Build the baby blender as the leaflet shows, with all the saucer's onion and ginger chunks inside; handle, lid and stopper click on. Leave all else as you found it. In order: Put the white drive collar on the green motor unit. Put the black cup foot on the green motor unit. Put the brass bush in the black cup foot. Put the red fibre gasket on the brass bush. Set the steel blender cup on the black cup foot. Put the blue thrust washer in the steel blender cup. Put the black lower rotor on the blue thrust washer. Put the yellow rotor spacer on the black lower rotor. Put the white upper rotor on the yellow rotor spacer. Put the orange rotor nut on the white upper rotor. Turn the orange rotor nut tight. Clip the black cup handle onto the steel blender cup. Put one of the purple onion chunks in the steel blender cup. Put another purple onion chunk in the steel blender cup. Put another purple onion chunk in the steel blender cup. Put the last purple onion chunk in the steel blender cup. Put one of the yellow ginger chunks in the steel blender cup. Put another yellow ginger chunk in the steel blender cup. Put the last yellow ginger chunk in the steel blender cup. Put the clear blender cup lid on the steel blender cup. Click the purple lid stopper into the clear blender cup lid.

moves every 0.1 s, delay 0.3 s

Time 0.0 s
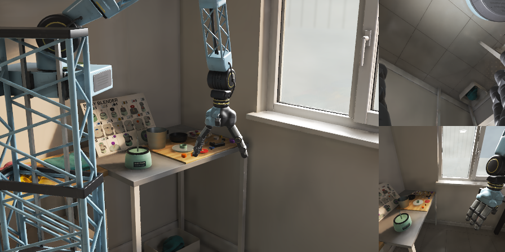C516 R528637653500600500403500525152t500408676i530590678m500590678r470590678e500459625

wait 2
R499499501
R498498503
R498497505
R497496506
R496495508499500500500
R494493510
R493492512e492492515
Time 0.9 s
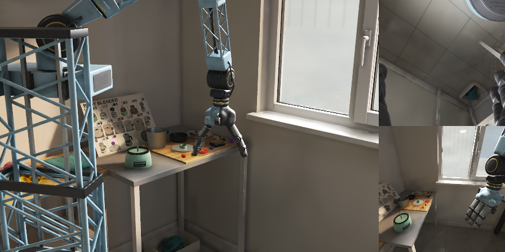C516 R527636655500600500403500525152t500408676i530590678m500590678r470590678e500458626

R492491513499500500500e491491517
R492490515
R491489516499499500500
R489488516499499499500
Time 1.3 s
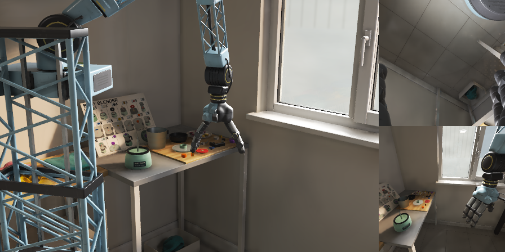C516 R524633660500600499403500525152t500408676i530590678m500590678r470590678e497455632

R488488518e485488521
R486487520499500500500e484488522
R485485521498500500500
R484485521
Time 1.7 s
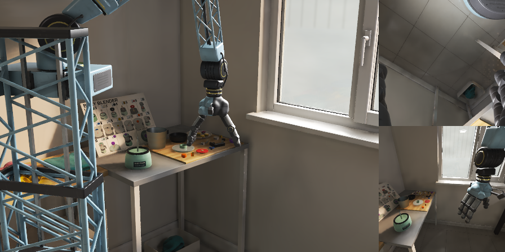C516 R520628667501600498403502524152t500408676i530590678m500590678r470590678e491450639

R482484522
R480484522499500500500e479486519
R480484522e476485522
R478484523499500499500
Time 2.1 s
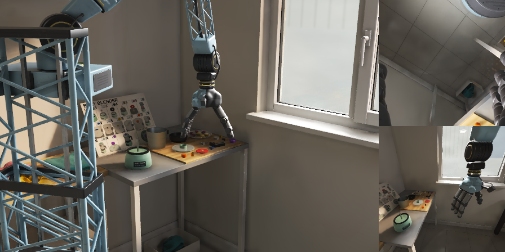C516 R514623675501600496403502524152t500408676i530590678m500590678r470590678e484445646

R477483523
R475482521e474485515
R475482521e473485514
R473483522
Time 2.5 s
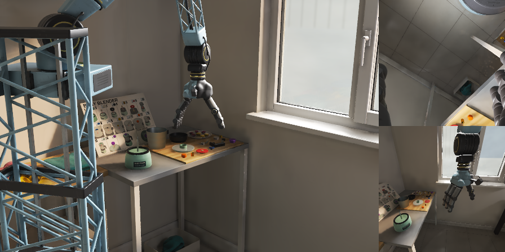C516 R503615686503600495403504524152t500408676i530590678m500590678r470590678e473439655

R472483521
R472482519500500499500e471486512
R471483518e469486512
R469483519e470487509
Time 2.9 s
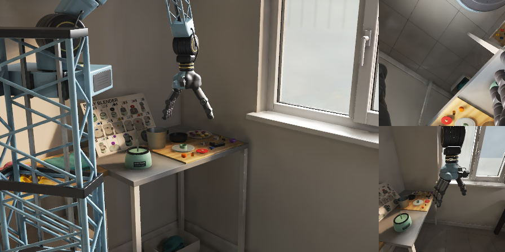C516 R492607695503600495403504524152t500408676i530590678m500590678r470590678e462432660

R470484517e472488506
R471484515e473488504
R470485514501500501500e474488502
R469485513e474488501
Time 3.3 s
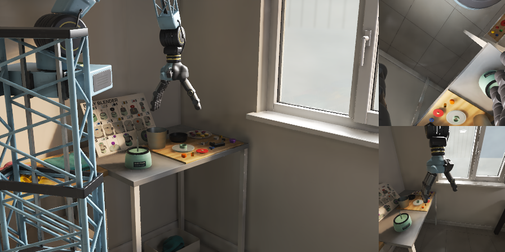C516 R481601702504600495403505524152t500408676i530590678m500590678r470590678e449426665

R470485512e475489499
R471486510e477490498
R472487509501500501500e478490497
R473488508e479491497
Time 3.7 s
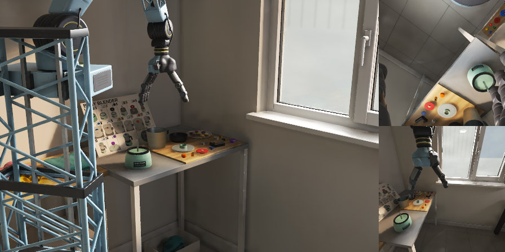C516 R468594707503600496403504524152t500408676i530590678m500590678r470590678e437421665

R474489507501501501500e480492496
R475490506e482492495
R476490505501500501500e483492495
R477491504e485493495
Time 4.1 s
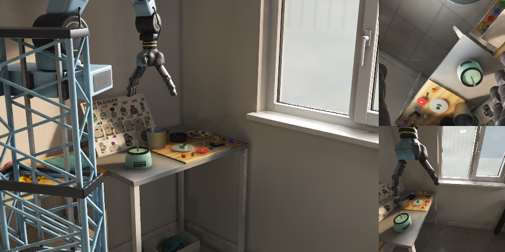C516 R456589711503600497403503524152t500408676i530590678m500590678r470590678e428417664

R479491504501500501500e487494494
R482492503e488495494
R484493502501500501500e489496495
R485494501e491496496
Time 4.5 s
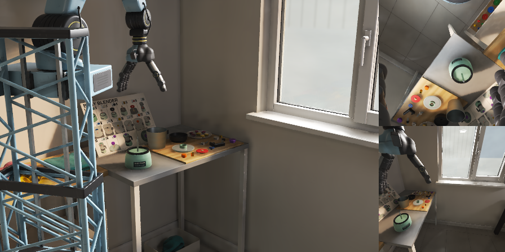C516 R445585713502600498403502525152t500408676i530590678m500590678r470590678e421414662

R487495501500500501500e492497496
R489496501500500501500e494498497
R491497501e495498497
R494497500e497498498
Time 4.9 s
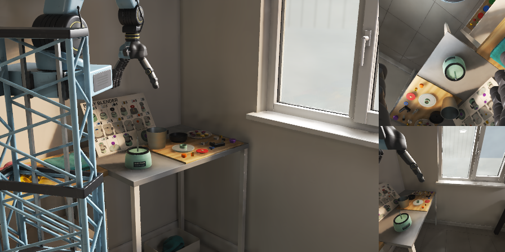C516 R438582714501600500403501525152t500408676i530590678m500590678r470590678e416412660

R496498500e498499498
Re499500499
hold
hold
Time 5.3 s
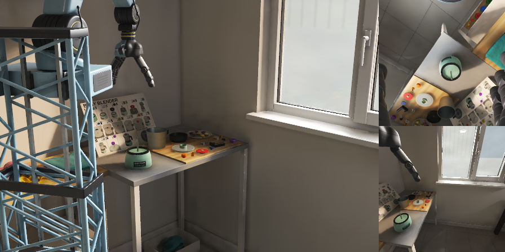C516 R435580714501600500403501525152t500408676i530590678m500590678r470590678e415412659

B500500499
B500500494
B500500487
B500500479
B500500471
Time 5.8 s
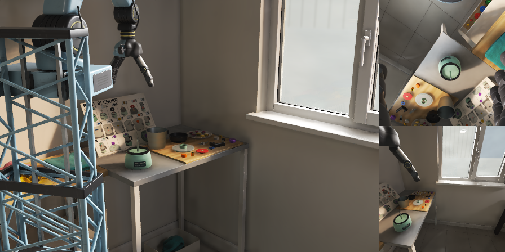C516 R435580714500600500403501525152t500408676i530590678m500590678r470590678e415412659

R501500499 B500500463
B500500456
B500500450
B500500444
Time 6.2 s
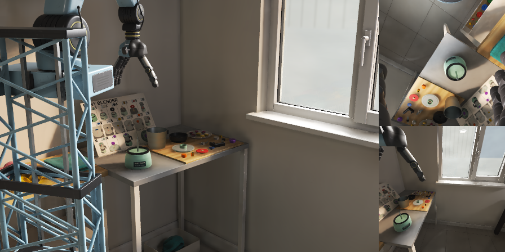C516 R443580711500600500405501532152t500408676i530590678m500590678r470590678e420412656

B500500439
B500500434
B500500429
R501500499 B500500426
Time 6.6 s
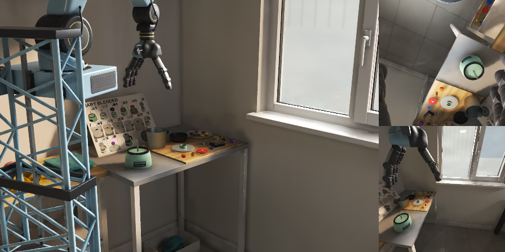C516 R463580700500600500412501548152t500408676i530590678m500590678r470590678e429412651

B500500423
B500500421
R500500500501501500500 B500500420
B500500420
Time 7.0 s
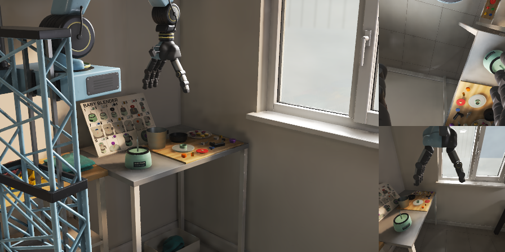C516 R484580682500600499425500566152t500408676i530590678m500590678r470590678e440412642

R500500500500500500500 B500500420
B500500421
B500500423
B500500426
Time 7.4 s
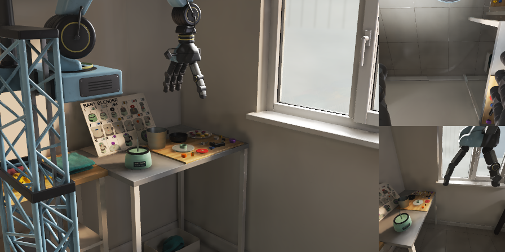C516 R499581661500600500441500580152t500408676i530590678m500590678r470590678e450412629

B500500430
B500500434
B500500439
B500500444
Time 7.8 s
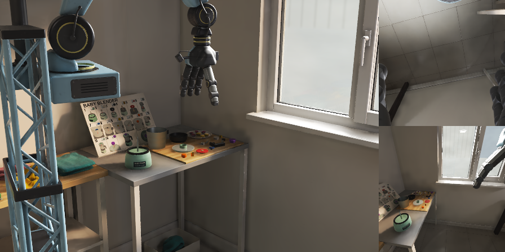C516 R511581635500600500460500592152t500408676i530590678m500590678r470590678e455412615

B500500451
B500500457
R499500501 B500500464
B500500471
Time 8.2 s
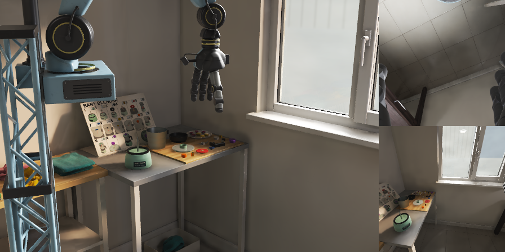C516 R516581614500600500476500597152t500408676i530590678m500590678r470590678e458412604

B500500479
B500500487
R500500501
hold
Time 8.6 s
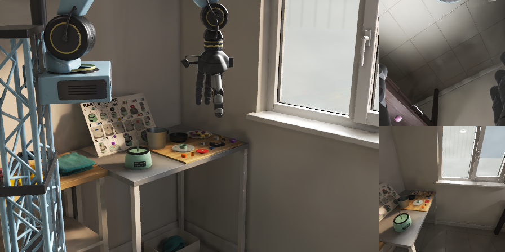C516 R517581601500600500486500599152t500408676i530590678m500590678r470590678e458412598

hold
hold
hold
B502500500
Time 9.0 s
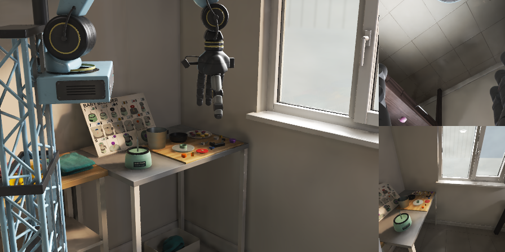C516 R517581600500600500488500599152t500408676i530590678m500590678r470590678e458412598

B506500500
B513500500
B521500501
B528500502
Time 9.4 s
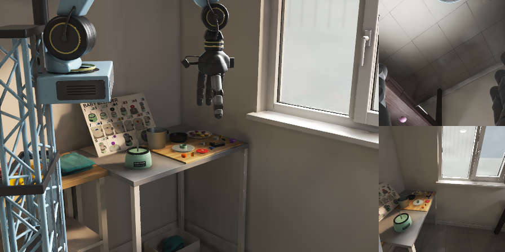C516 R518580600500600500488500599152t500408676i530590678m500590678r470590678e459412598

B534500502
B541500502
B547500503
B552500503
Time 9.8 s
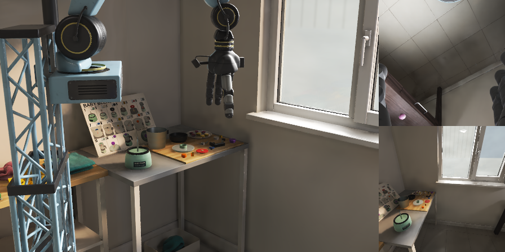C516 R529581602500600500487500599152t500408676i530590678m500590678r470590678e470412600

B557500503
B562500504
B566500504
B568500504
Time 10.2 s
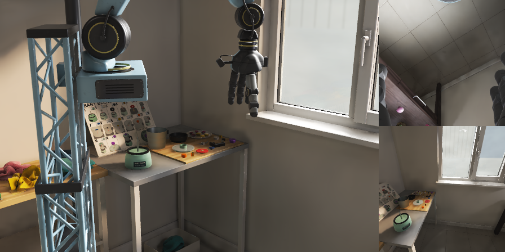C516 R554580606500600500487500599152t500408676i530590678m500590678r470590678e491412603

B571500504
B573501505
B574501504
B574500503
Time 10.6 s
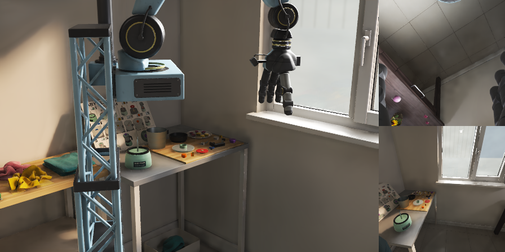C516 R579581611500600500486500599152t500408676i530590678m500590678r470590678e520412608

B574500502
B573500504
B571500504
B568500504
